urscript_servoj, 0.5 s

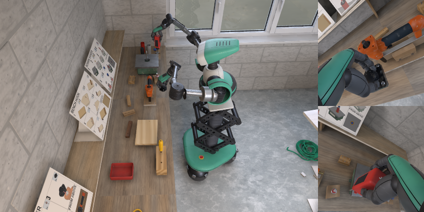R joints 130 76 -75 100 80 -104 36, 459 -412 1214, 0 -1 -100, 95 -31 1, 35, tips 19 21 124, 20 72 126, 4 71 125, -13 68 121, -28 68 109. L joints 109 8 -93 108 63 -96 106, 428 -99 964, 0 -1 -100, -99 -12 0, 25, tips 16 -26 124, 23 -63 124, 6 -68 125, -10 -43 56, -22 -42 51. Torso joints 213. Base. Camera 475 1514 2256, 0 -73 -69, -100 3 -3
servoj([2.2625, 1.3286, -1.3102, 1.7528, 1.3961, -1.8132, 0.6348]) # right
rq_move(161) # right
set_thumb([0.019, 0.021, 0.124]) # right
set_index([0.020, 0.072, 0.126]) # right
set_middle([0.004, 0.071, 0.125]) # right
set_ring([-0.013, 0.068, 0.121]) # right
set_little([-0.028, 0.068, 0.109]) # right
servoj([1.9069, 0.1420, -1.6153, 1.8831, 1.1050, -1.6762, 1.8488]) # left
rq_move(189) # left
set_thumb([0.016, -0.026, 0.124]) # left
set_index([0.023, -0.063, 0.124]) # left
set_middle([0.006, -0.068, 0.125]) # left
set_ring([-0.010, -0.043, 0.056]) # left
set_little([-0.022, -0.042, 0.051]) # left
set_torso([0.213])
set_base([0.000, 0.000, 0.0000])

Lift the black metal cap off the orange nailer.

servoj([2.2631, 1.3266, -1.3098, 1.7519, 1.3957, -1.8147, 0.6350]) # right
rq_move(200) # right
set_thumb([0.021, 0.062, 0.108]) # right
set_index([0.020, 0.048, 0.118]) # right
set_middle([0.004, 0.060, 0.121]) # right
set_ring([-0.012, 0.062, 0.119]) # right
servoj([1.7189, 0.1113, -1.8074, 1.8469, 0.8771, -1.5577, 1.9502]) # left
rq_move(228) # left
set_thumb([0.016, -0.054, 0.114]) # left
set_index([0.022, -0.054, 0.121]) # left
set_middle([0.006, -0.051, 0.118]) # left
set_base([0.000, 0.000, 0.0002])
